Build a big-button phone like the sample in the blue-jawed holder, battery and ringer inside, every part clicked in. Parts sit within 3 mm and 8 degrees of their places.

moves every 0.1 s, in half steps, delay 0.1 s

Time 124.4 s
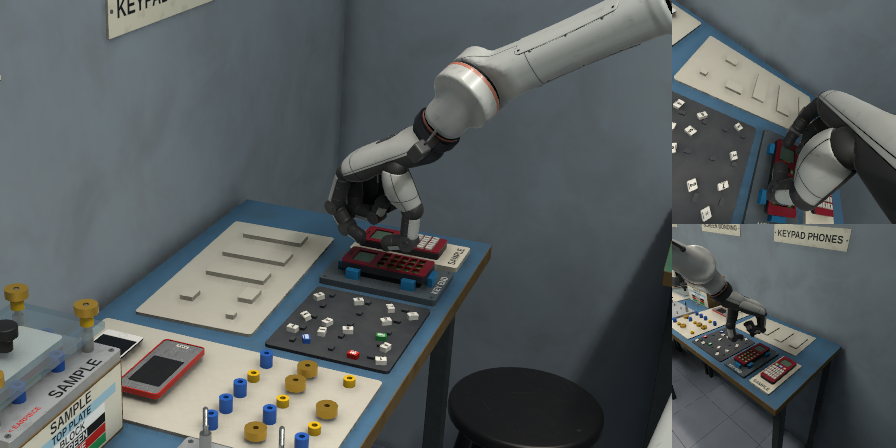C523 R521660615505600506418501558012t525541655i525588657m509562605r486557593l470555585e627548549

R477496470506520498500t499500499i500496498m500500498r500500499l500501499
R474496467506522495500t500501500i499500500m500500501r500500501l500501500
R460500450508534491500t500506501i500500501
R443506433511546491500t500502500i500500501r500500501
R435516424512550490500t500502500i500500499l501499500
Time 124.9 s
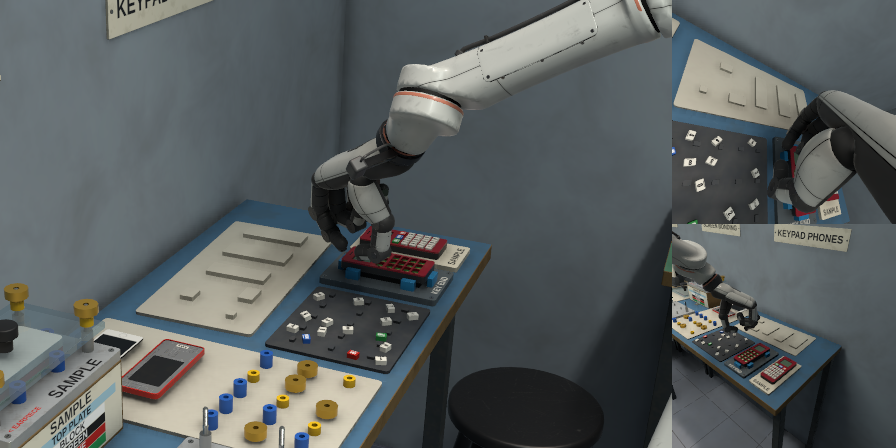C523 R510659602513598511440499580008t524545655i525586657m509562606r486557594l470556584e616550548

R440528425511544488500t500501499i500499499m499500500
R453544438505528490500t500503500i500501500
R464554452500514494500
R477546470
R486530480500502500500
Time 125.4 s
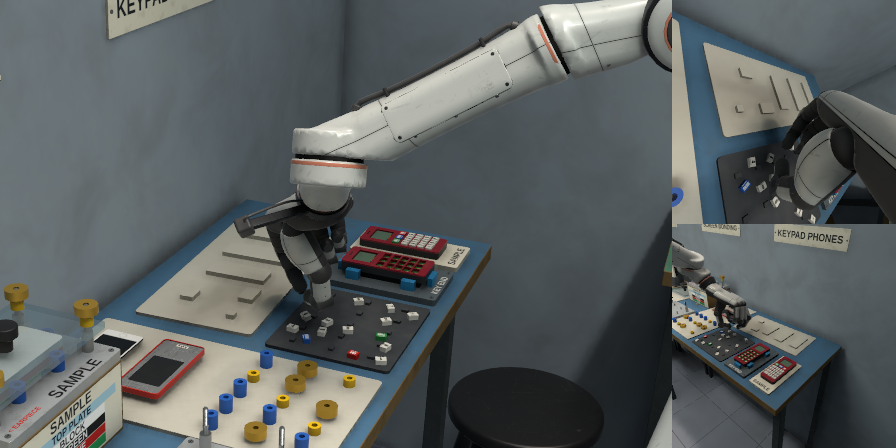C523 R499669588522597512461497592006t524547654i525586657m508562606r486557594l470555584e596559545

R495514491
hold
hold
hold
hold
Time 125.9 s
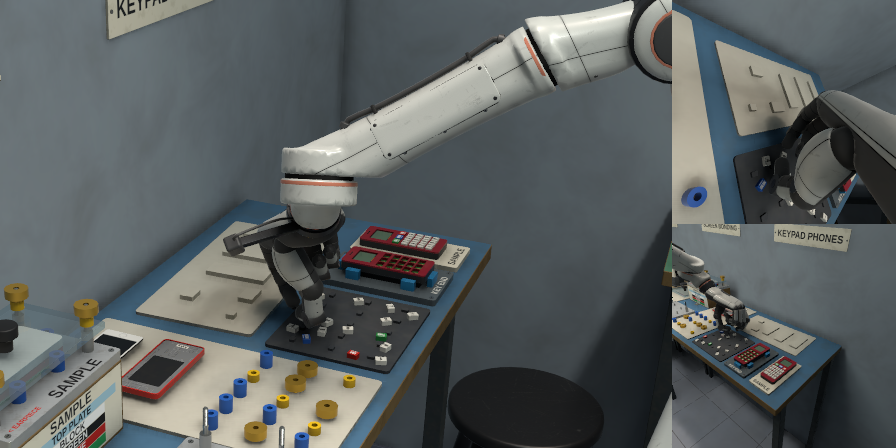C523 R497672586522597512462497592005t524547654i525586657m508562606r486557594l470555584e592561544

R503498500
hold
R504498502
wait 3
R505500506501496502500
R508502512503494503500
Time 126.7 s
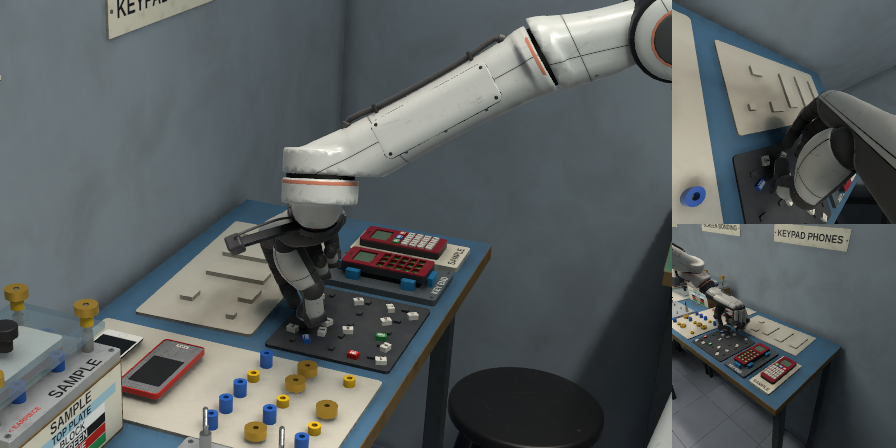C523 R498672586522597513461497592005t524547654i525586657m508562606r486557594l470555584e593561544

R508506512503496503500
R508508509501498502500
R505504506
R503502503t500502500i500497500
Rt500504500i500495500
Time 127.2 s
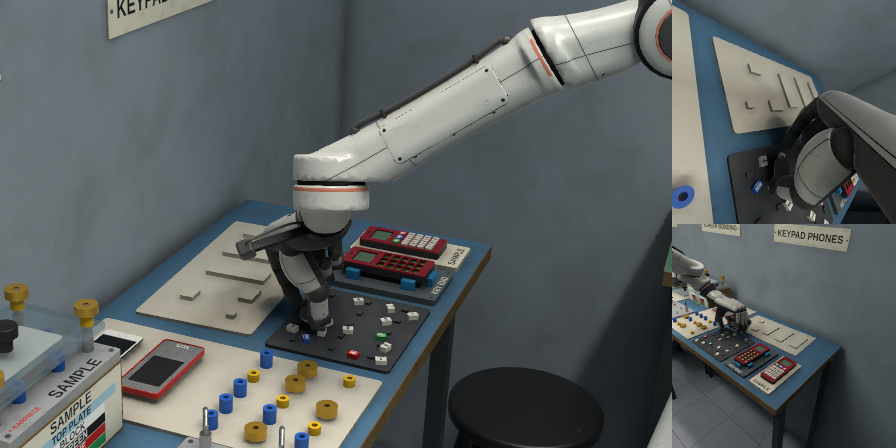C523 R499674589520597514459495591005t524547654i525586657m508562606r486557594l470555584e593560544

Ri500495500
Rt500504500i500495500
Rt500503500i501495500
Rt500503500i501494500
Rt500499500i500499499
